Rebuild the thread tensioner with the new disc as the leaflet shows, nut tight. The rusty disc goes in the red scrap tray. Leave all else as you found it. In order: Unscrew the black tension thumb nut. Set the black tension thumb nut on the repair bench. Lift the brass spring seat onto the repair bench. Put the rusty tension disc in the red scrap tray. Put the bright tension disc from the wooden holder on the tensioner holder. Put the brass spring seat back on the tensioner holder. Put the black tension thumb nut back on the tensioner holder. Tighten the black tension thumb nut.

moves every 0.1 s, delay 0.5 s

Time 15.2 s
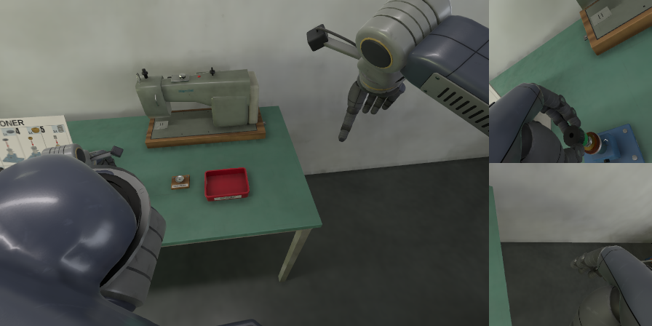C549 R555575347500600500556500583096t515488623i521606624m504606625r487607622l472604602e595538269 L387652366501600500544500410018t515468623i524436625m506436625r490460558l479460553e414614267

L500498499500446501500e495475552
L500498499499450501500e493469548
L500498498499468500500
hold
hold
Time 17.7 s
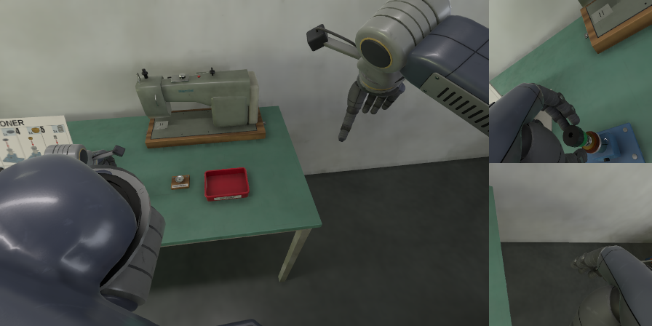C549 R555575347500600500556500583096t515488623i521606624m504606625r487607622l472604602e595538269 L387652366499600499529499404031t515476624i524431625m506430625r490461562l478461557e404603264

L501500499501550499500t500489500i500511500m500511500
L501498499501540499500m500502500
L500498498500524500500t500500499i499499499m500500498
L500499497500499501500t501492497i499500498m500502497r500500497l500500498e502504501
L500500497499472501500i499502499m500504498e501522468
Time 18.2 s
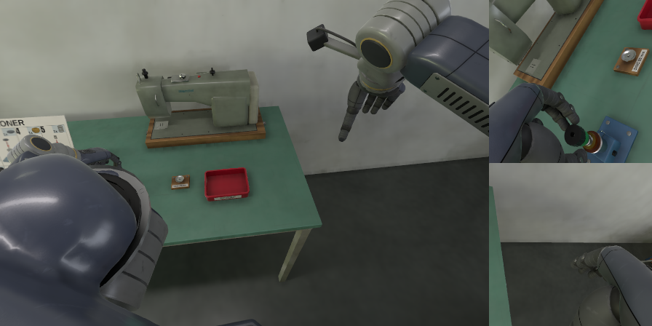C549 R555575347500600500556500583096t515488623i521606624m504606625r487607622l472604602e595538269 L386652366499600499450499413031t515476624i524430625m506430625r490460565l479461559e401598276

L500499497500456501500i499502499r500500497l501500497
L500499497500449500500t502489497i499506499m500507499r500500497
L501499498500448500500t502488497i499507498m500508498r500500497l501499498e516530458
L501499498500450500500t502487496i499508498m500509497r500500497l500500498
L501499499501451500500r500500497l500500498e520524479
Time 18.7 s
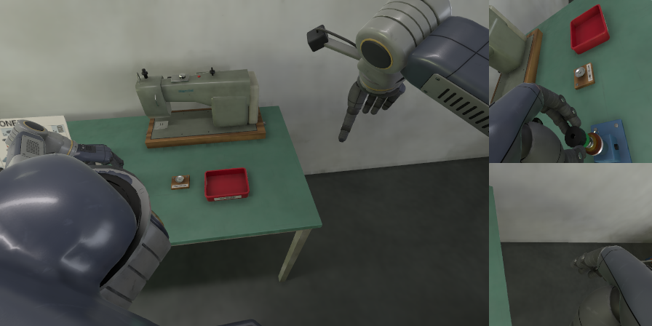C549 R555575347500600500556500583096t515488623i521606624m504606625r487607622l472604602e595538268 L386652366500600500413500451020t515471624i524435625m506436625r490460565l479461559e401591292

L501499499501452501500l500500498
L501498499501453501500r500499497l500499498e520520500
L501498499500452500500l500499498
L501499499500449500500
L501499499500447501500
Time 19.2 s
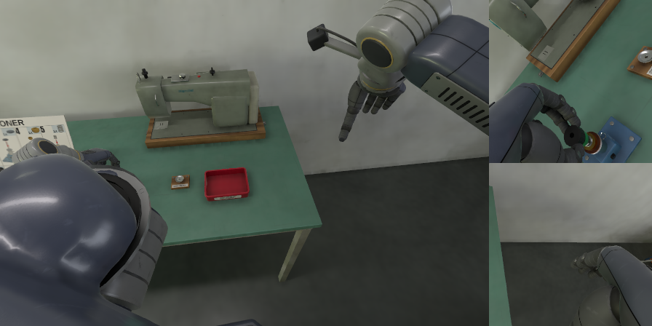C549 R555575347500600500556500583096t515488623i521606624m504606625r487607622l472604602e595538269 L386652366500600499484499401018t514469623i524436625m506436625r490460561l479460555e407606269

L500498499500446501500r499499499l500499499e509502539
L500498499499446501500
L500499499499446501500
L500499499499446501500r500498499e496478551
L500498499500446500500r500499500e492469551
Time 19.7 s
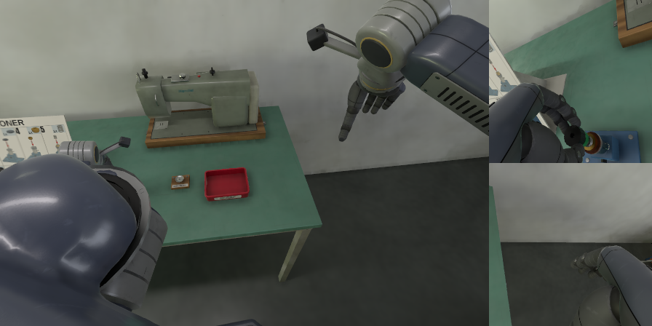C549 R555575347500600500556500583096t515488623i521606624m504606625r487607622l472604602e595538269 L387652366501600500569499427018t514469623i524436625m506436625r490459557l479459552e417616271

L500498499500459500500t501494498i500503499m500503499
L500498499500479500500t500501500i500499500m500499500r500501500e499484521
L500498498500506500500t500501500i500498500m500498500r500501500
L500498498500533500500t501503500i500497500m500497500
L500499498500549500500t500503500i500496500m500497500
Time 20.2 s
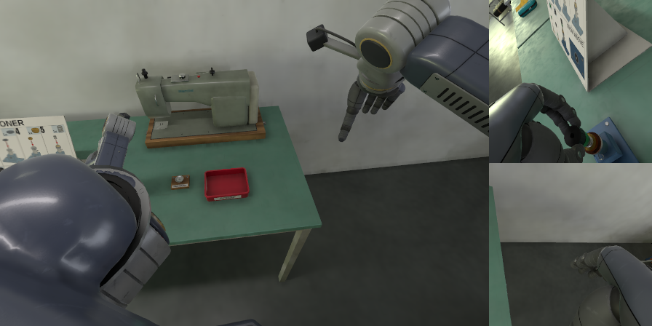C549 R555575347500600500556500583096t515488623i521606624m504606625r487607622l472604602e594538269 L386652367500600500598500520018t515470624i524436625m506437625r490458556l478458551e418612294

L500499497500554500500i500498500
L501499498501554500500
L501499499501553500500t500501500i500499500m500498500r500501504l500502504
L501500499500553499500t500501500m500498500l500501503
L501499499500554499500t500502500r500501507l501502506
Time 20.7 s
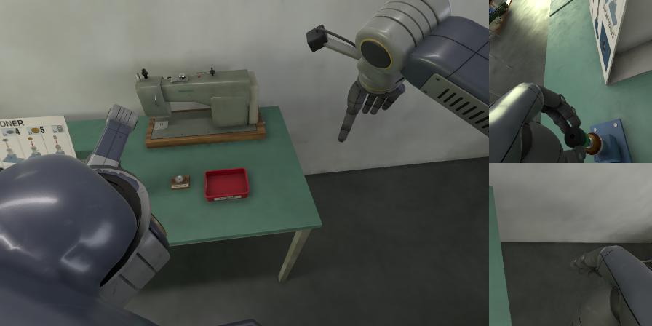C549 R555575347500600500556500583096t515488623i521606624m504606625r487607622l472604602e595538268 L386652367500600500594500535023t515472624i524434625m506434625r490458556l478458551e414607297

L500499498501550500500i500499501
L499499498501545500500t500501501r500500504l501501504
L499499498501542499500r500500502
L498498499501540499500r500500502l500500502e489484503
L498498499501539499500l500500501
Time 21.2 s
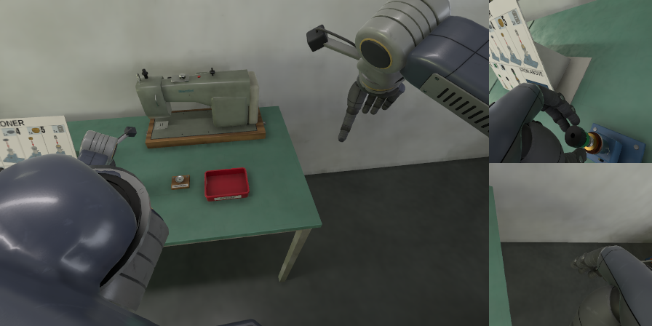C549 R555575347500600500556500583096t515488623i521606624m504606625r487607622l472604602e595539269 L387652367500600499580499440028t515475624i524431625m506431625r490459559l478460554e409609272

L499498500501540499500e495494521
L498497500501543500500e501501532
L499498500500546500500t501495500i500506500m500504500e505503544
L501500499500549500500t501489500i500507500m500511500
L501500499500549500500t500494500i500507500
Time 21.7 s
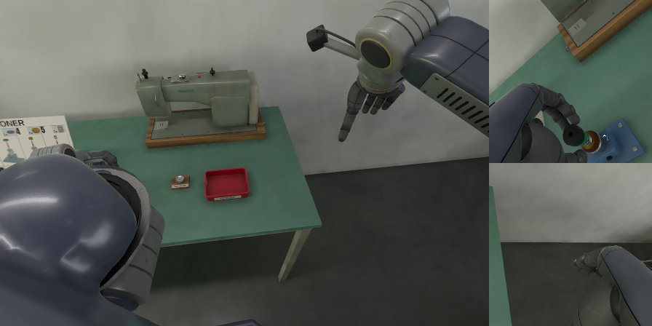C549 R555575347500600500556500583096t515488623i521606624m504606625r487607622l472604602e595539269 L387652366499600499507499400031t514476625i524430626m506431625r490460565l479461559e401599264

L500498499501536500500t500495500i500502500m500499500
L500498498500517500500t500494498i499505498m500502498e506492525
L500499497500490500500t500486495i499507497m500504497r500500497l500500498
L500499497500466500500t500485495i498510497m500508497l501500497
L500499497500453501500t501488496i499507498m500505498r500500497
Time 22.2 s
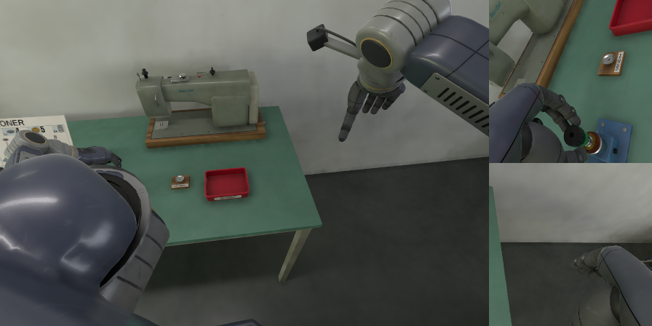C549 R555575347500600500556500583096t515488623i521606624m504606625r487607622l472604602e595538269 L386652367500600499431499428023t515472625i524434626m506434626r490460566l479461560e401596283

L500499497500448501500t502488497i498508498m500507498r500500497l501499497
L501499498500448500500t502486496r500500497e517529462
L501499498501451500500t503485495i498510497m500509496r500500497l500500498
L501498498501452500500t503484495r500500497l500500498e520523483
L501498499500452500500l500500498
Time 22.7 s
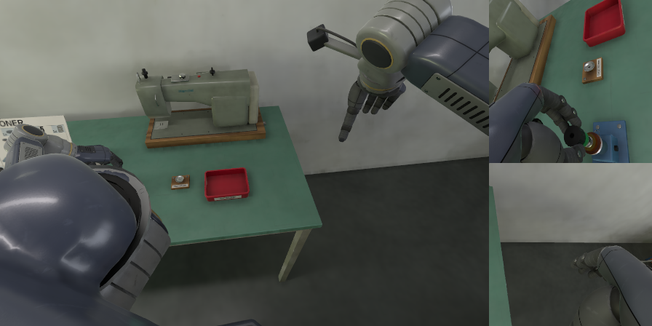C549 R555575347500600500556500583096t515488623i521606624m504606625r487607622l472604602e595538268 L386652366500600500424500435018t514469624i524436625m506436625r490460564l479461558e401596285

L501498499500452500500m499509497r500499498l500499498e520519504
L501498499500451501500
L501498499500449501500
L500498499500447501500r499499499l500499499
L500498499500446501500
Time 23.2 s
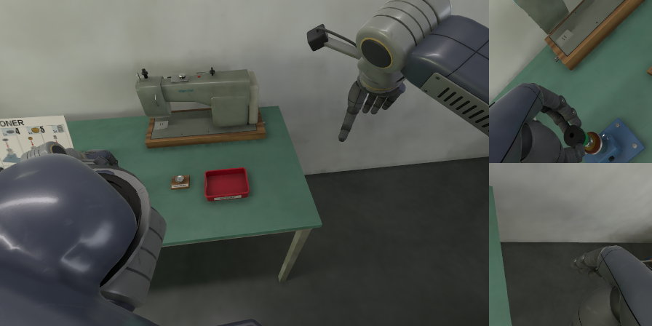C549 R555575347500600500556500583096t515488623i521606624m504606625r487607622l472604602e595538269 L387652366500600500508499400018t514469624i524436626m506436625r490460560l479461554e410610267

L500498499499446501500
L500498499499446501500m500508497r500499499l500499499
L500498499499446501500e496476552
L500498499500448501500e494469549
L500498499500466501500
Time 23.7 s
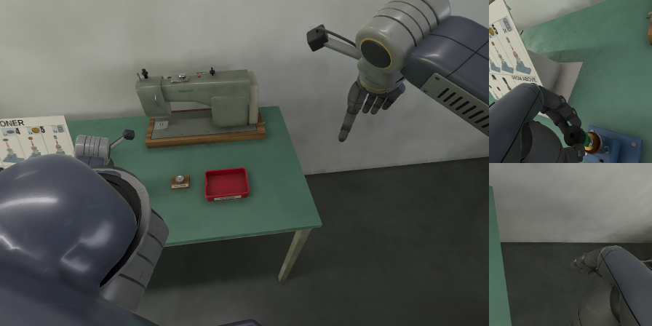C549 R555575347500600500556500583096t515488623i521606624m504606625r487607622l472604602e595538269 L387652366501600500585499447017t515469624i524436626m506436625r490459557l479459552e418617275

L500497498500488500500
hold
L500498498t502486496i498508498m500506498r500499499
L500498498500500500500t501491498i499506499m500504499
L500498498500498500500t500496499i500502499m500501499r500499500
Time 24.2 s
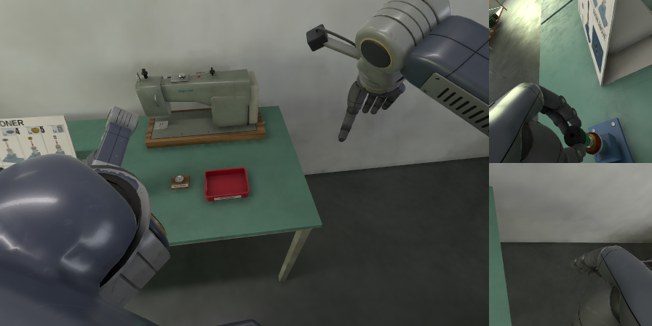C549 R555575347500600500556500583096t515488623i521606624m504606625r487607622l472604602e595538268 L387652367500600500590500544017t515469624i524437625m506437625r490458556l478458551e417608300

Lt500501500i500499500m500499500r500501501e497495503
L500498498500517500500t500501500i500498500m500498500
L500498498500540500500t500503500i500497500m500497500
L500499497501551500500t500503500i500496500m500496500
L501500497501553499500t500505500i500495500m500496500r500501504l500501501
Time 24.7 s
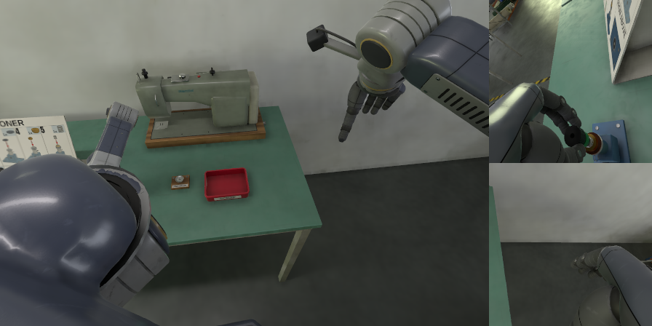C549 R555575347500600500556500583096t515488623i521606624m504606625r487607622l472604602e595538268 L387652367500600500584500554018t515470624i524436626m506437625r490457556l478458551e417606303

L501500498500553499500t500503500l501502505
L501499499500554500500l500502504
L501499500501554500500r500501505l501502506
L500499499501553500500
L500499498501549500500m501500500r500500504l501501504
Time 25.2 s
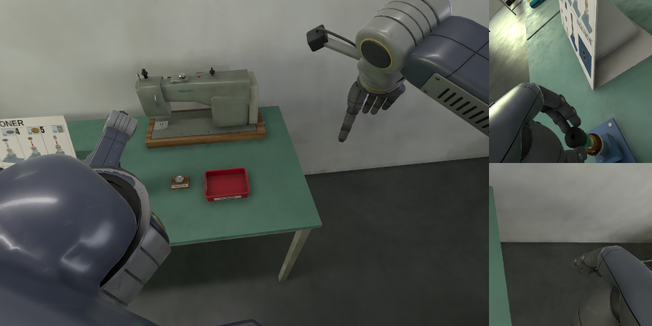C549 R555575347500600500556500583096t515488623i521606624m504606625r487607622l472604602e595538268 L386652366500600500600500510026t515474625i524433626m506433625r490458556l478458551e412609290

L499499498501544499500r500500502e485480488
L499499499501541499500r500500502l500500501
L499498500501541499500
L499498500501541499500
L499498500501542499500e498497526
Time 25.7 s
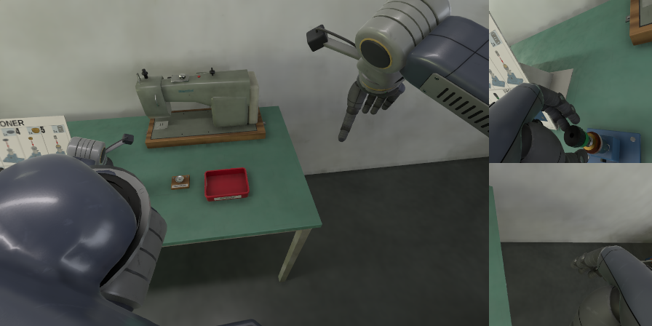C549 R555575347500600500556500583096t515488623i521606624m504606625r487607622l472604602e595538269 L387652366500600499561499421031t515477625i524430626m506430625r490460563l479461558e407606267

L498497500500544500500e505505538
L500499499500547500500t500491500i500509500m500508500e505500548
L501500499500550499500t500496499i499503499m500501499
L501499500501544500500t500491498i499505499m499504499r500500498l500499499
L500498499501529500500t501488496i499505497m499505497r500500497l501500497
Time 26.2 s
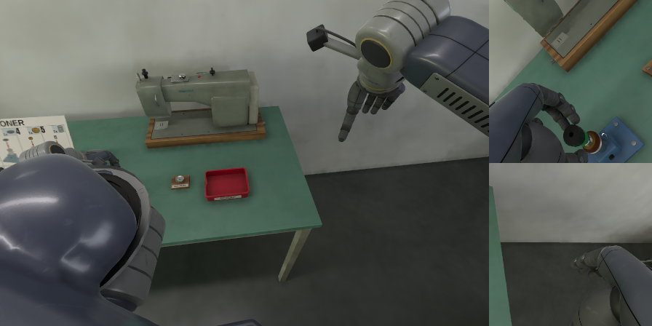C549 R555575347500600500556500583096t515488623i521606624m504606625r487607622l472604602e595539269 L386652366500600499486499401032t515477625i524430626m507431625r490460566l479461559e400597266

L500498498500507500500t501485496i499507498m500507498l501500497e503498512
L500498497500480501500r500500497l501500497
L501498497500460501500t500486496i499507498m500506498r500500497l501500497
L501498497500451500500t501486496i499508498r500500497
L501499498500448500500m499507497r500500497l500500498e515530457
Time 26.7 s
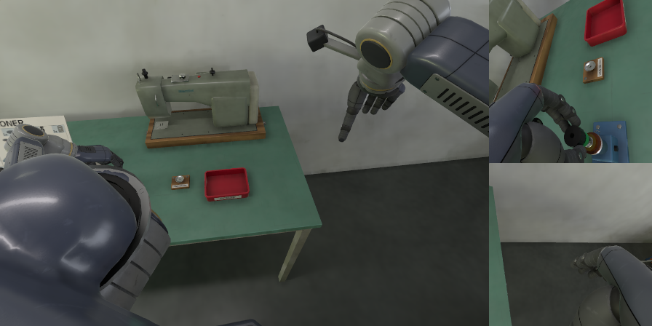C549 R555575347500600500556500583096t515488623i521606624m504606625r487607622l472604602e595539268 L386652366500600500416500446022t515471624i524434625m506434625r490460566l479461559e401592290

L501499499501449500500t503487496m500508497r500500497l500500498e520530467
L501498499501451500500
L501498499500452500500e519520487
L501498499500453501500r499499498l500499499
L501498499501452501500
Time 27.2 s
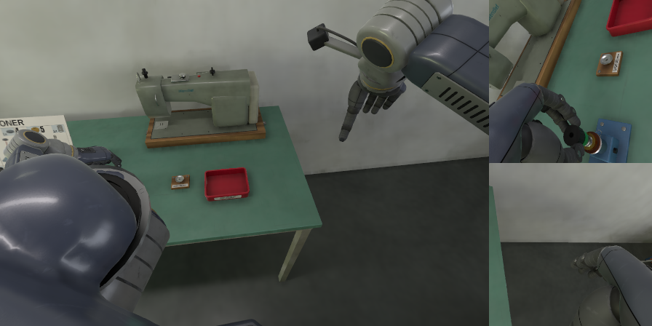C549 R555575347500600500556500583096t515488623i521606624m504606625r487607622l472604602e595538268 L386652366500600499444499417018t514468624i524435625m506435625r490460561l480461555e402599278

L501498499501450501500e519517518
L500498500500448501500
L500498500499447501500r500498499l500499499
L500498499499446501500
L499498499500446501500
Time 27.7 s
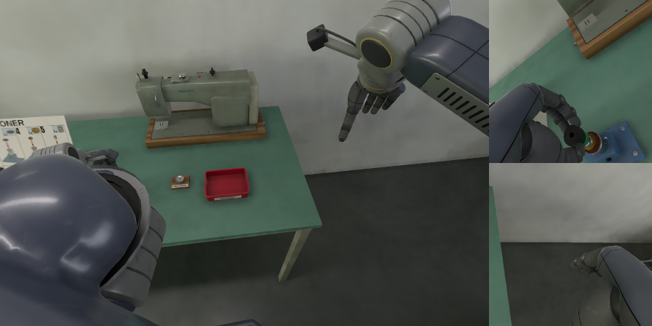C549 R555575347500600500556500583096t515488623i521606624m504606625r487607622l472604602e595538269 L387652366501600499532499405018t515468624i524435625m506435624r490460558l479461552e413613267

L500498499500446501500e498481551
L500498499499446500500e494471552
L500498499499453500500t501491498i499504499m500504499e495470546
L500497499499472501500t500498500i500501500m500501500
L500497498500497500500t500501500i500499500m500499500
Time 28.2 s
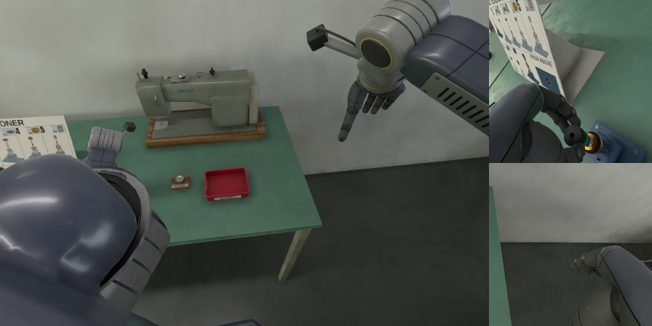C549 R555575347500600500556500583096t515488623i521606624m504606625r487607622l472604602e595538269 L387652367501600500596499473018t515469624i524436625m506436624r490458556l478459551e419617282

L499498498500526500500t501502500i500497500m500498500
L499499497500545500500t501503500i500496500m500497500
L501499497500552500500i500498500m500497500
L501499498500554500500i500499500e487505450
L501499499500554500500t499502500r500501501l500501501
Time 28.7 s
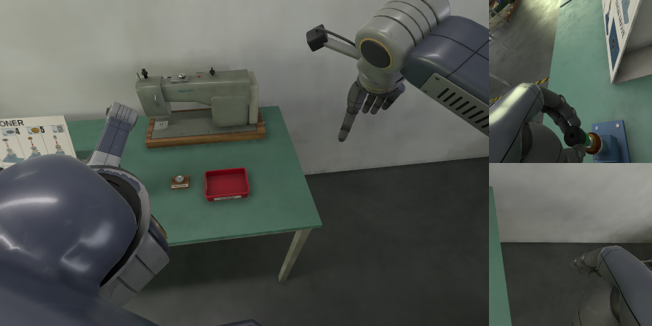C549 R555575347500600500556500583096t515488623i521606624m504606625r487607622l472604602e595538268 L387652367500600500584500554019t515470624i524436625m506436625r490458556l478459551e417606303

L501500498500554500500i500499500m500499500r500503503l501502503
L501500498501554499500t499502500r500501506l500501505
L500499499501551499500i500498500r500501505l500501504
L499498499501546500500t500501500m500499500l500500502
L499499498501543500500r500500502l501500502
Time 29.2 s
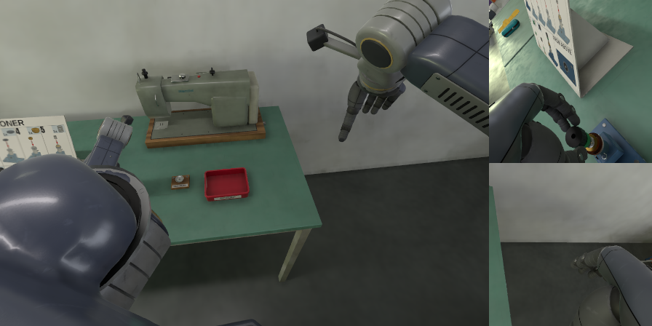C549 R555575347500600500556500583096t515488623i521606624m504606625r487607622l472604602e595538269 L386651367500600500598500482026t516473624i524432625m506432625r490458556l478459551e411610283

L499499498501541499500r500500502e488483500
L498499499500541499500r500500502
L499498500500542499500r500500502l500500502
L498497500501543500500r500500502e499499530
L499498500501545500500t500498500i500501500m500502500l500500502e506506541
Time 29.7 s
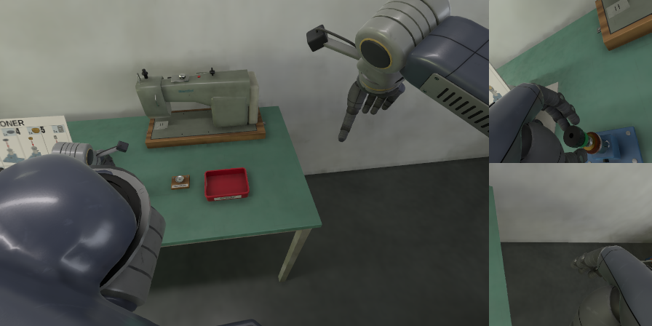C549 R555575347500600500556500583096t515488623i521606624m504606625r487607622l472604602e595539269 L387652367500600499541499409030t515475624i524430625m506431625r490460562l478461556e404603265

L501500499500548499500t500489500i500509500m500510500
L501500499500550500500i500511500m500511500
L500498499501539500500t500500499i500503500m500501500
L500498498501522500500t500496498i499498499r500500499l500500499e505490531
L500499497500496500500t500488496i499500499m500501498r500500497l500500497
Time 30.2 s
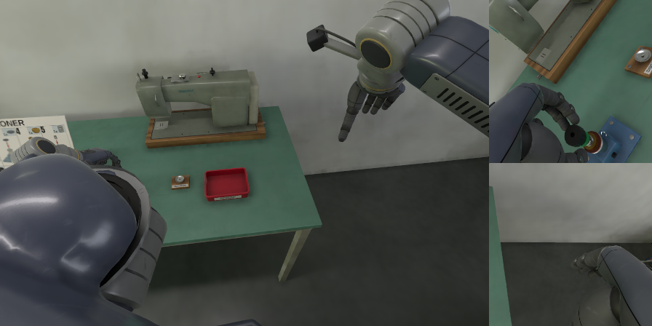C549 R555575347500600500556500583096t515488623i521606624m504606625r487607622l472604602e595539269 L386651366499600499464499407031t515476624i524430625m506430625r490460565l479461558e400597271

L500499497499470501500t501484495i499504498m499505497l501500497
L500499497500455501500t501486496r500500497e504530451
L501499498500449500500t502486496i499508498m500508497r500500497l501499498
L502499499501447500500l501500498e517530460
L502499499501450500500r500500497l500500498e520528470
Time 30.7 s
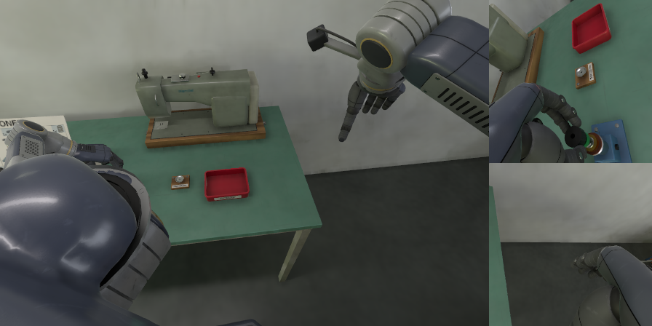C549 R555575347500600500556500583096t515488623i521606624m504606625r487607622l472604602e595538268 L386652366500600500411500455022t516472624i524435625m506435625r490460566l479461559e401590294

L501498499501452500500r500500497l500500498
L501498499500453500500e519520491
L501498499500453501500t503486496r500499498l500499498
L501498500500451501500
L501498500500449501500e517514521
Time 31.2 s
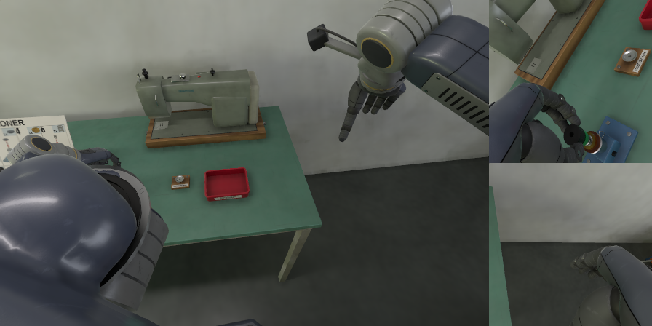C549 R555575347500600500556500583096t515488623i521606624m504606625r487607622l472604602e595538269 L386652366500600499469499405018t515468623i524435625m506435624r490460561l479460555e405604272

L500498500500448501500r499499499l500499499
L500498500500446501500
L500498500500445501500
L500498500500446501500m499507498r500499499
L500499500499446501500e496477551
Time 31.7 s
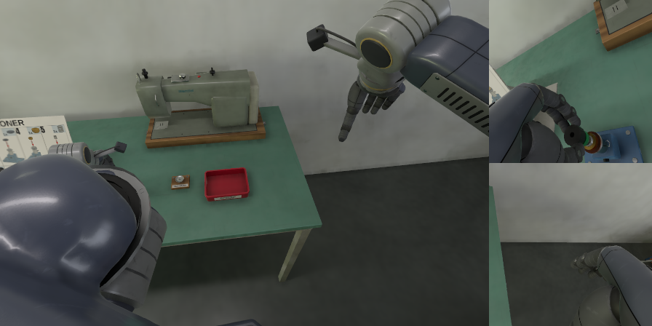C549 R555575347500600500556500583096t515488623i521606624m504606625r487607622l472604602e595538269 L387652366501600499555499417018t515468624i524435625m507435624r490459558l479459552e415615269

L499499499499446501500e493468552
L499498499499461501500
hold
L500498498
L500498498500499500500
